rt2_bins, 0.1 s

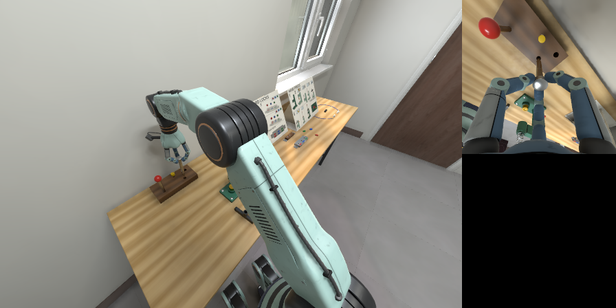R 584 66 167, 0 0 -100, 42 -91 0, 19, tips 0 -16 146, 17 9 147, -16 9 146. Base. Head -35 42. Camera 52 162 640, 60 -43 -67, -58 -82 0

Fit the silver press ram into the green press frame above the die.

0 123 124 133 128 128 128 247 128 128 128 128 128 128 128 128 128 128 128 128 128 128
